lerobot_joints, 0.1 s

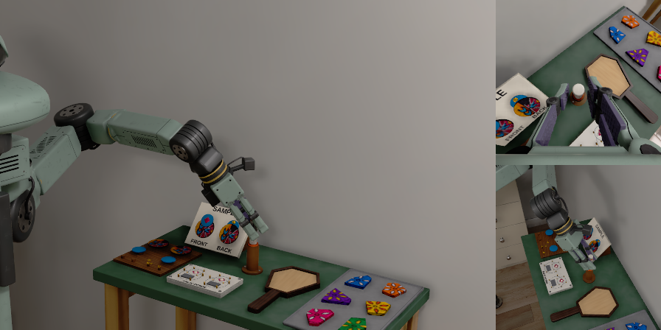R joints -26 104 76 122 102 77 -63, 645 -328 109, 46 -36 -81, -62 -79 0, 32. Torso joints 619. Camera -756 -1289 757, 78 55 -29, 58 -81 3
{"j1.pos": -25.7, "j2.pos": 104.2, "j3.pos": 76.3, "j4.pos": 122.0, "j5.pos": 102.1, "j6.pos": 76.6, "j7.pos": -63.2, "grip.pos": 27, "t1.pos": 619.1}

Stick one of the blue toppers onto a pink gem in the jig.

{"j1.pos": -26.6, "j2.pos": 104.8, "j3.pos": 74.8, "j4.pos": 123.1, "j5.pos": 100.9, "j6.pos": 77.3, "j7.pos": -63.5, "grip.pos": 27, "t1.pos": 619.2}
